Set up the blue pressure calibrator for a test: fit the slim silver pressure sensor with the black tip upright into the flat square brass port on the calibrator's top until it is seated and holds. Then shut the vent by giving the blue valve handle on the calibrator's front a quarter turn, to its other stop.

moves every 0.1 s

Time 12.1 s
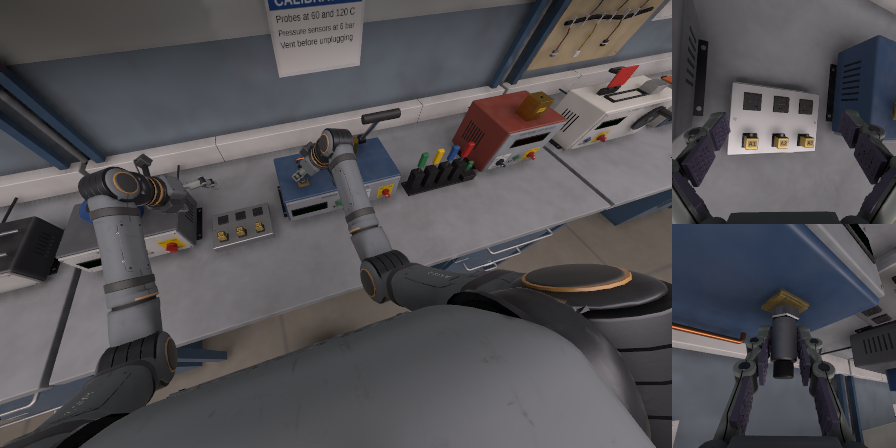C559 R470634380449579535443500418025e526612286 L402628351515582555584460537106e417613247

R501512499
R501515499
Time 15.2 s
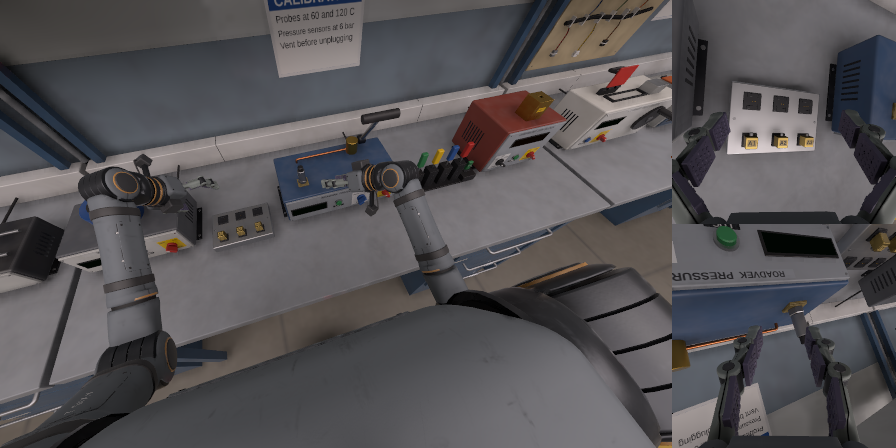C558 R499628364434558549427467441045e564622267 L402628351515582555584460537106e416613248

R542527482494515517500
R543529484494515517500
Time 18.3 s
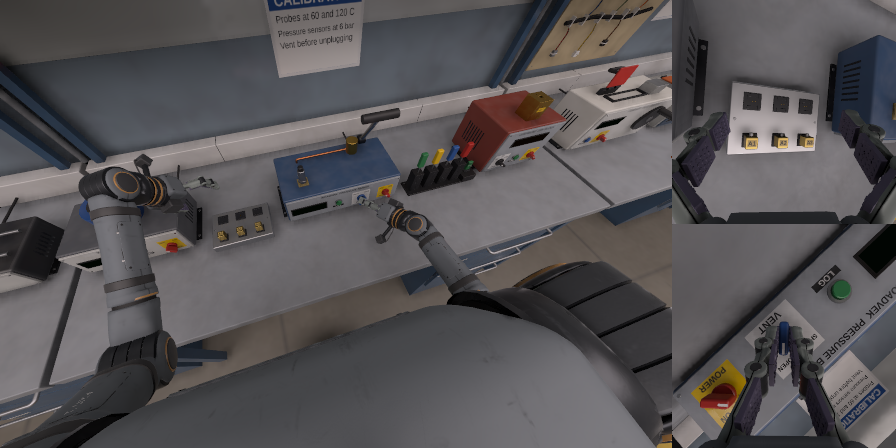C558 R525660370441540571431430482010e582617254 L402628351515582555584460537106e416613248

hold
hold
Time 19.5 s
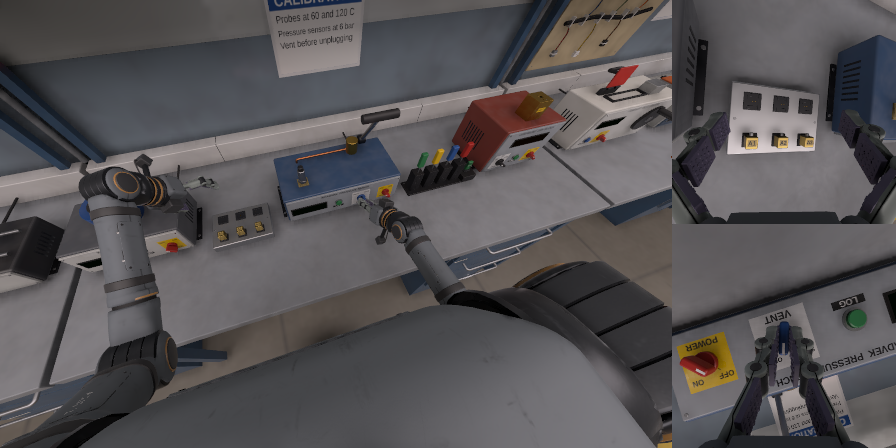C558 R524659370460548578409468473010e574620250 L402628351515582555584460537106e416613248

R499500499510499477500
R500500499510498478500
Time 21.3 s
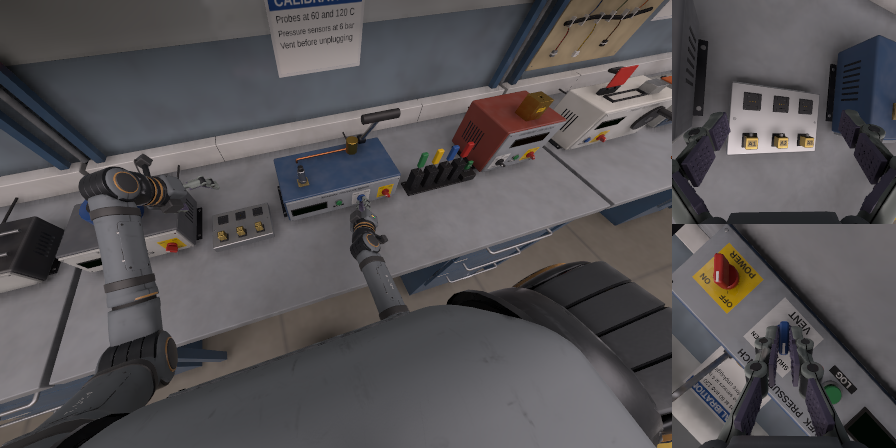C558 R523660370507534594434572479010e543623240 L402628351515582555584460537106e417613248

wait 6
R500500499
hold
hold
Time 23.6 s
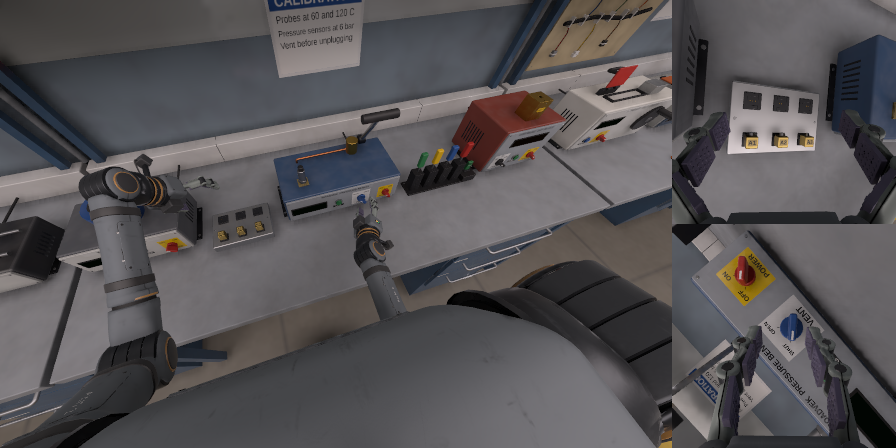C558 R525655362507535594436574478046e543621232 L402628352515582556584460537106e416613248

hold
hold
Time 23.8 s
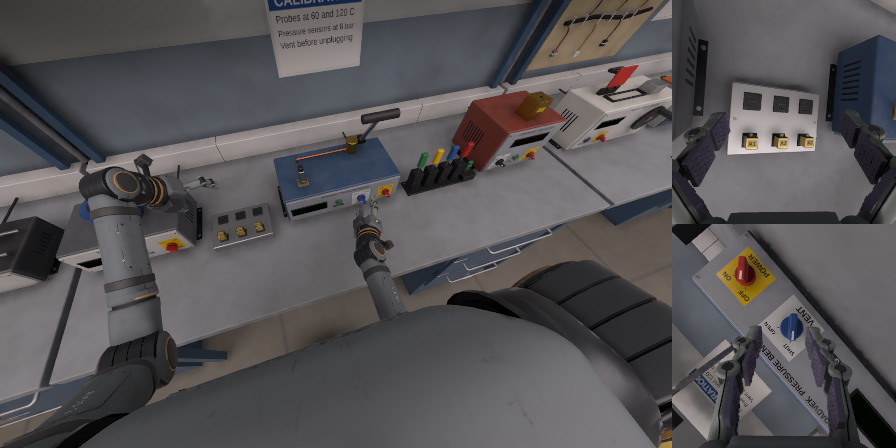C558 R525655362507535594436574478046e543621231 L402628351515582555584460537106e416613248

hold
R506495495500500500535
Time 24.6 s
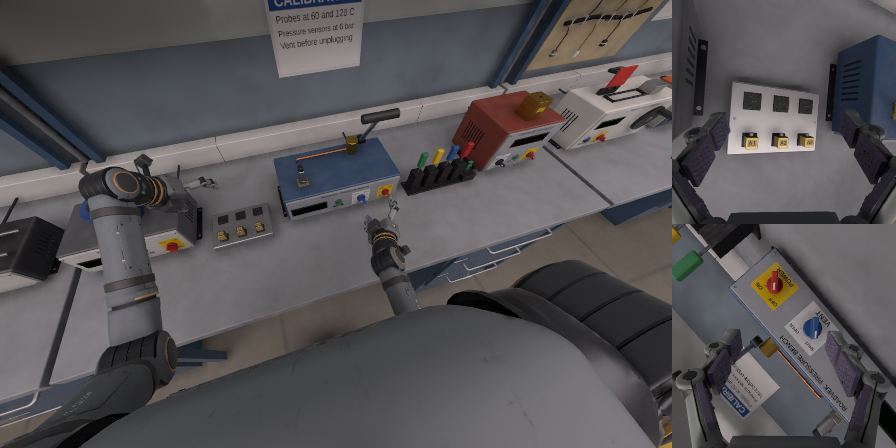C558 R535647353507535593436574477085e552618222 L402628351515582555584460537106e416613248

R516486485
R509491492
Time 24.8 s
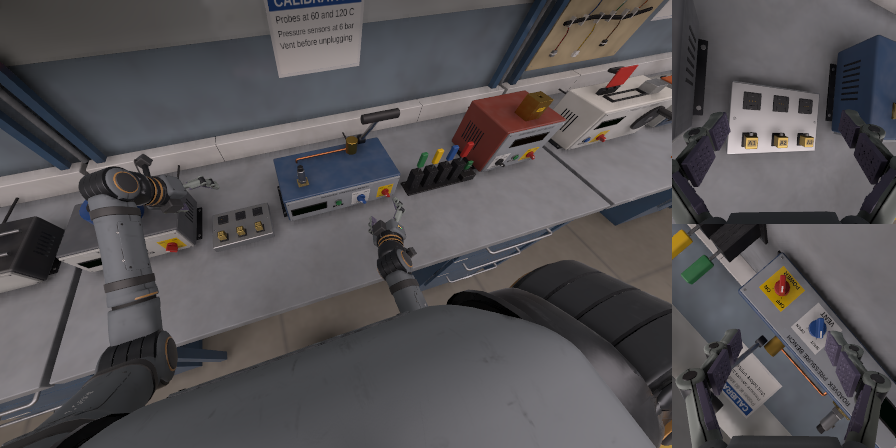C558 R537645351507535593436574477085e556617220 L402628352515582555584460537106e416613248

R505495496
hold
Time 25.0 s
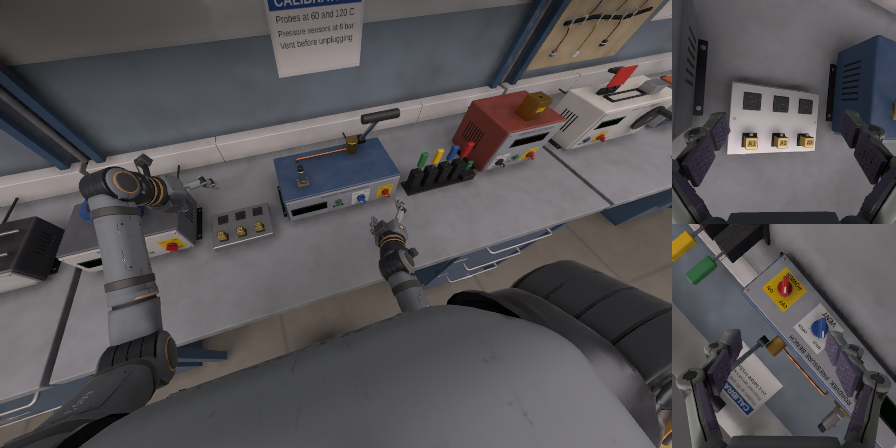C558 R538644350507535593436574477085e557616219 L402628352515582555584460537106e416613248

hold
hold
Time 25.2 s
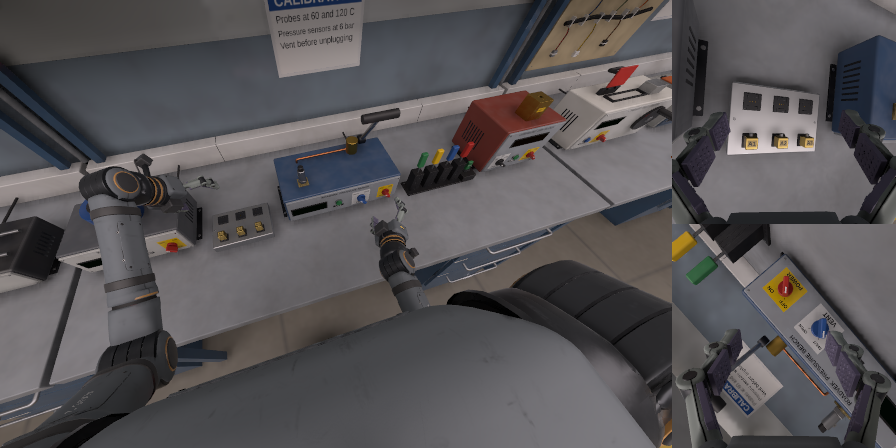C558 R538644350507535593436574477085e558616219 L402628352515582555584460537106e416613248

hold
hold
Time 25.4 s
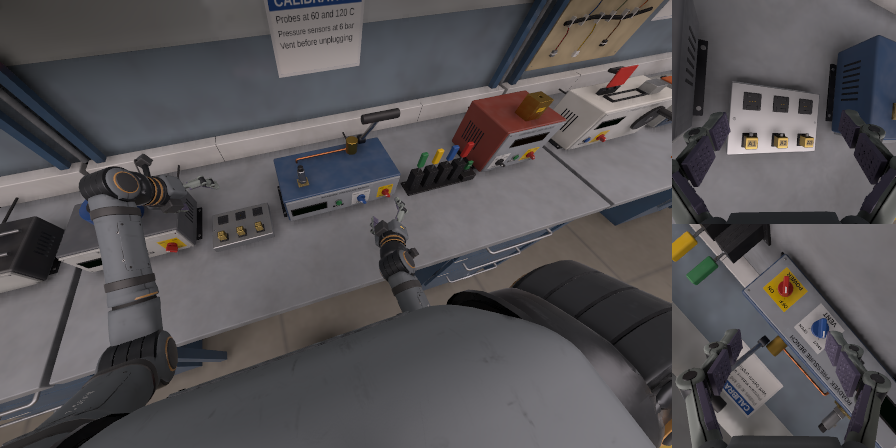C558 R538644350507535593436574477085e557616219 L402628352515582555584460537106e416613248

hold
hold
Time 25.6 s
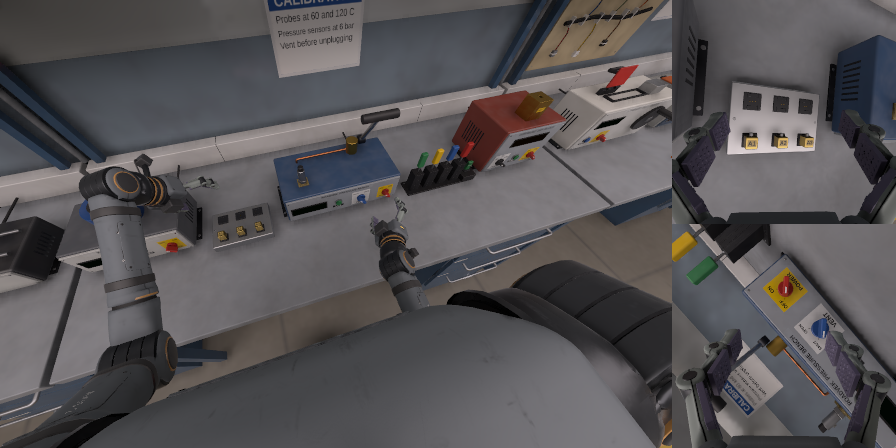C558 R538644350507535593436574477085e557616219 L402628352515582555584460537106e416613248

hold
hold
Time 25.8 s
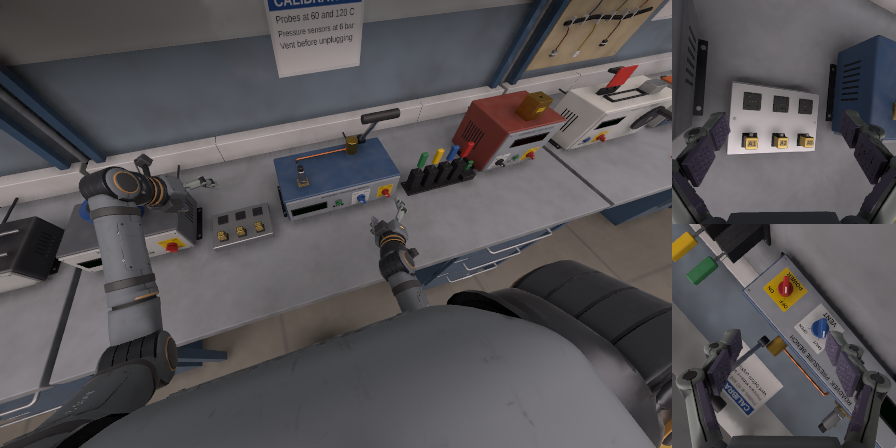C558 R538644350507535593436574477085e557616219 L402628352515582555584460537106e416613248

done
